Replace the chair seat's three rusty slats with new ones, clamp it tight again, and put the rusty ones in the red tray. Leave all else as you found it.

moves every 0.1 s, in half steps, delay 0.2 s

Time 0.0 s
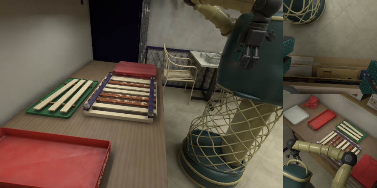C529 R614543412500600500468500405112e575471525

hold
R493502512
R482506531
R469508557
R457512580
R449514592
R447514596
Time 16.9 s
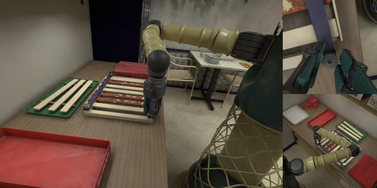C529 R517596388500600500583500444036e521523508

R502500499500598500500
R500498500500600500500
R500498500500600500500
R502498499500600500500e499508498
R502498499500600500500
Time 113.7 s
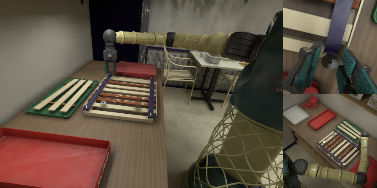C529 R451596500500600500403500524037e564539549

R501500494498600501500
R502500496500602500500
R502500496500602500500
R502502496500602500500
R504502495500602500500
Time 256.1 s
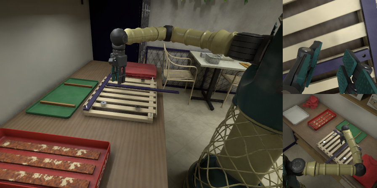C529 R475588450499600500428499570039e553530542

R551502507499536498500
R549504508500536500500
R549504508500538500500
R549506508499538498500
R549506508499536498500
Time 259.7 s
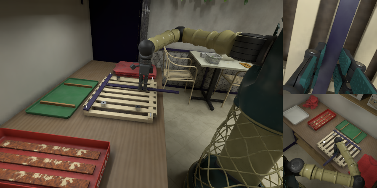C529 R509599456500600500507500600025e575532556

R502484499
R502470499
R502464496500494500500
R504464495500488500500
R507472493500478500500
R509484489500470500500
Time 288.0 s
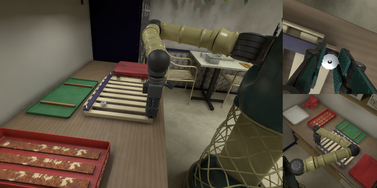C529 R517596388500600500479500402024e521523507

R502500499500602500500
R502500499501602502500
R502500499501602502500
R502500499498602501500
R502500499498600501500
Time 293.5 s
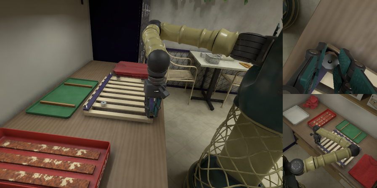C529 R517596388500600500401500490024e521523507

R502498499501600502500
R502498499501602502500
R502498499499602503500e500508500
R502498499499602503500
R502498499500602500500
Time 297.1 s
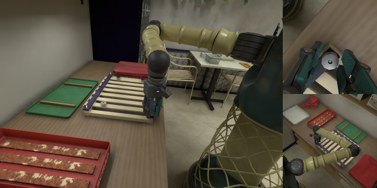C529 R518597388500600501416500446036e521524507

R502498499500398500500
R502500499500400500500
R502500499500406500483
R500498500500442500500
R500498500500488500500
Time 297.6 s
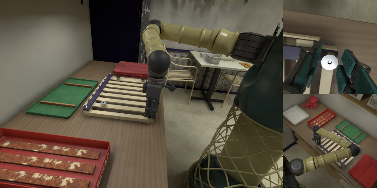C529 R518596388500600500485500401036e521523507

R502498499500540500500
R502498499500582500500e499508498
R502498499500598500500
R502498499500602500500
R502498499500602500500
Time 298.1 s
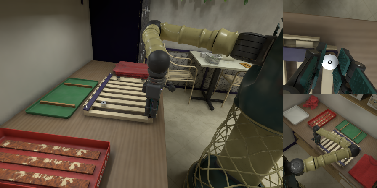C529 R518596388500600500462500407024e521523507

R502498499500602500500
R502498499500602500500
R502498499500602500500
R502498499500602500500
R502498499500602500500e500508500
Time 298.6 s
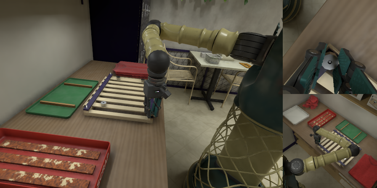C529 R517596388500600500401500486024e521523507

R502498499501602502500
R502498499501602502500
R502498499501602502500
R502498499499600503500
R502498499499600503500
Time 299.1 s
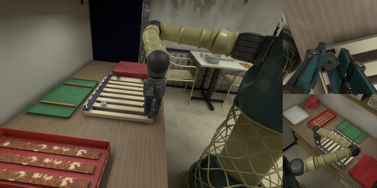C529 R517597388500600500431500573024e521524507

R502498499500602500500
R502498499500602500500
R502498499500602500500
R502498499500602500500e500506500
R502498499500602500500
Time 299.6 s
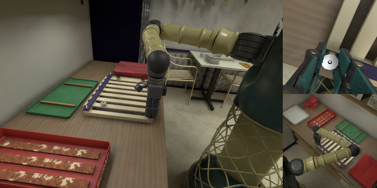C529 R517597388500600500510500600023e521523507

R502498499500602500500
R502498499501594502514
R502498499501560502513
R502498499500516500500
R502500499500462500500
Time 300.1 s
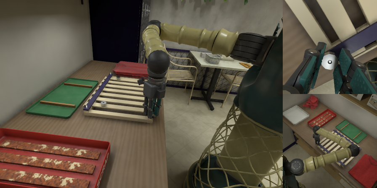C529 R518596388500600500585500552038e521523507

R500500500500420500500
R502498499500402500500
R502498499500400500500e500504500
R502498499500398500500
R500500500500398500500
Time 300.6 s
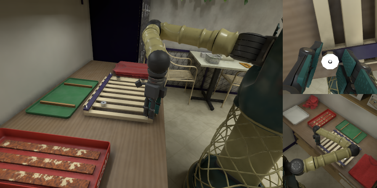C529 R518596388500600500543500590037e521523507

R500500500500398500500
R503500501502398499500
R502498499502398499500e498506501
R499498498500400500500
R500500500499400498500
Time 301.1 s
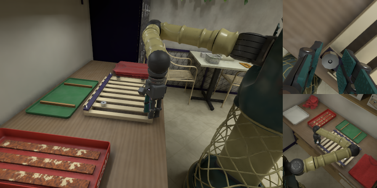C529 R518596388500600501451499587037e521523507

R502500499499398498500
R502500499500398500500
R502498499500398500500
R502498499500400500500
R500500500500398500500
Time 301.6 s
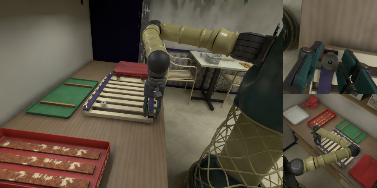C529 R518596388500600500401500512037e521523507

R500500500500398500500
R502498499500400500500e500506500
R502498499500400500500
R500500500500398500500
R500500500500398500500
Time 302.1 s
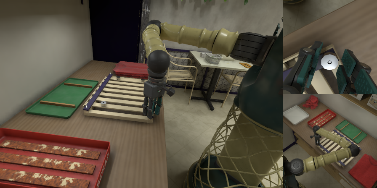C529 R518596388500600500432500426037e521523508

R502500499500406500500
R502498499500440500500
hold
hold
hold
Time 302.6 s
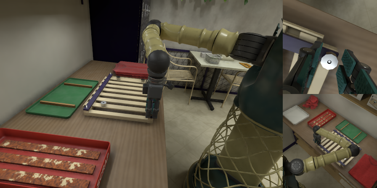C529 R518596388500600500500500400037e521523508

R502500499501502502483
R502500499501508502481
R502500499500544500500
R500498500500580500500
R502498499500598500500e499508498
R502498499500602500500
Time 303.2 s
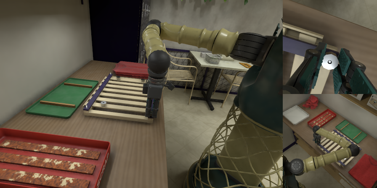C529 R518596388500600500478500402024e521523507

R502498499500602500500
R502498499500602500500
R502498499500602500500
R502498499500602500500
R502498499500598500500
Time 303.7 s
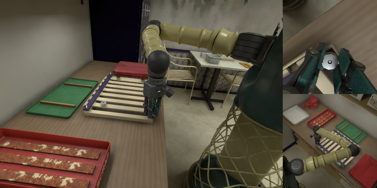C529 R517597388500600500412500452023e521524507

R502498499501588502500
R502498499501580502500
R502498499498576501500
R502498499498576501500e502506503
R502498499500574500500
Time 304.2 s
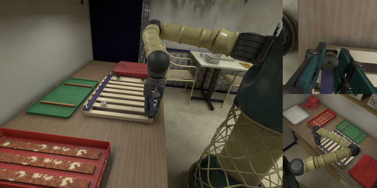C529 R517597388500600500409500542023e521523507

R502498499500568500500
R502498499501552502500
R502498499501536502500
R502498499500492500500
hold
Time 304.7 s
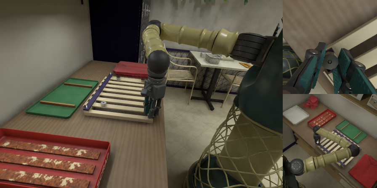C529 R518597388500600500446499584024e521523507

hold
hold
hold
R502498499500500500517
hold
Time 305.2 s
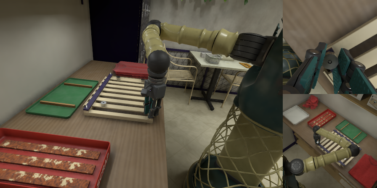C529 R518596388500600500441500581023e521523507

hold
R500498500
R500486500
R498474501500500500506
R479472505500492500500
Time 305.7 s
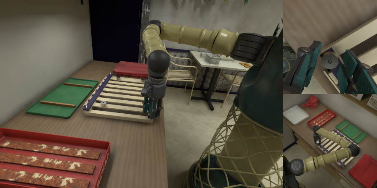C529 R517596388500600500441500581040e521523507

R455480511500482500500
R431490520500472500500
R416496526500466500500
R411500526500464500500
R411500526500464500500
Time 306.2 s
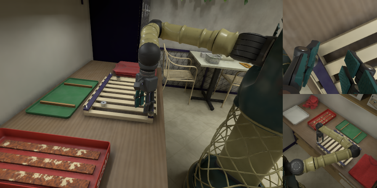C529 R503591392500600500427500568046e523523511

R412498523501464502500
R410498525501464502500
R410500525501464502500
R411500526501464502500
R416500523499466503500
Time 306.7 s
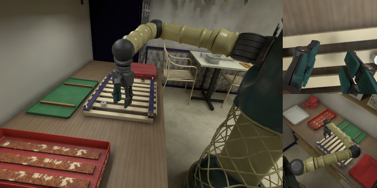C529 R479591399501600500408501540046e523523511

R424500520498470501500e492502488
R442506518501476502500e493504490
R460512512501484502500e494504492
R479506505501490502500
R496500501
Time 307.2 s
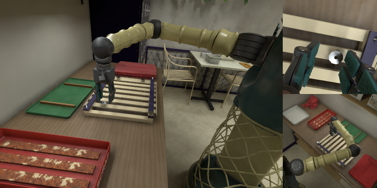C529 R462592404501600500401501517046e522523508

hold
hold
hold
hold
R502512499498500501493
R500526500
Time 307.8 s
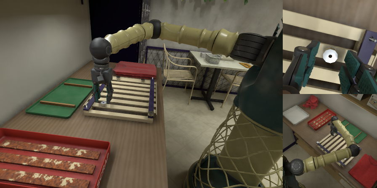C529 R460593405500600500401500514046e521523508

R500528500
R501520497
R502510499
hold
hold
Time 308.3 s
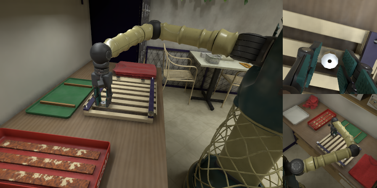C529 R460598405500600500401500514039e521524507

R502498499500500500478
hold
hold
hold
hold
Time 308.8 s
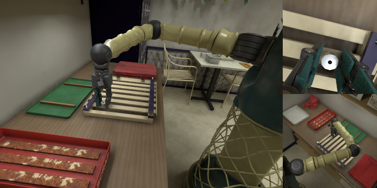C529 R460599405500600500401500514024e521524508

hold
R502490499500496500500
R499480498500490500500
R486478500500486500500
R470480501500486500500
R453482503500486500500
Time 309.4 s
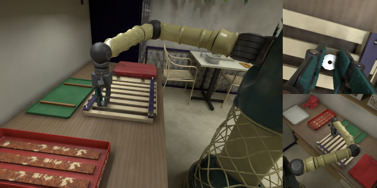C529 R459596405500600499400500509023e521523507

R442482500501486502500
R445482494501486502500
R456484484501488502500
R470486477501488502500
R481488472501486502500
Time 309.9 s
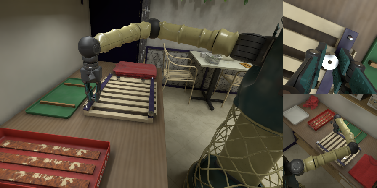C529 R446592404500600500400500496023e517521500

R490492478501486502500
R496496483498486501500
R499498491498486501500
R499498496500488500500
hold
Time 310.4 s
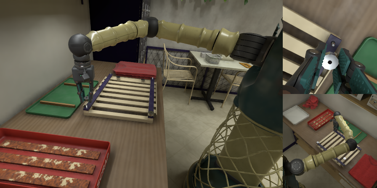C529 R442590399500600500401500483023e514519495

R502498499500498500500
hold
hold
hold
hold
